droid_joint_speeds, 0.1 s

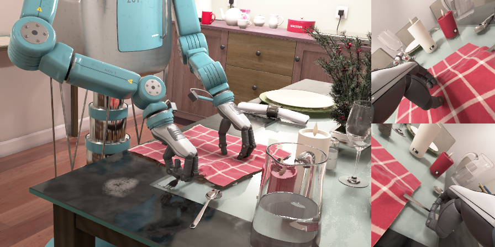R joints 32 42 -65 93 7 -56 73, 466 -241 10, 0 0 -100, 99 -13 0, 0, tips 18 37 106, 20 51 108, 6 44 67. L joints 22 2 -47 79 -12 -60 55, 466 1 15, 2 -10 -99, -100 -1 -2, 34, tips 15 -22 124, 21 -71 125, 4 -70 125. Torso joints 368. Base. Camera 1064 -1104 490, -54 79 -30, 81 58 6

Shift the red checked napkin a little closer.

[0.14, 0.09, -0.20, -0.01, 0.05, 0.06, 0.13, 1.00, 0.000, 0.000, 0.000, 0.000, 0.000, 0.000, 0.000, 0.000, 0.000, 0.00, 0.00, 0.00, 0.00, 0.00, 0.00, 0.00, 0.65, 0.000, -0.040, 0.000, 0.000, 0.015, 0.000, 0.000, 0.033, -0.011, 0.002, 0.000, 0.000, 0.00]
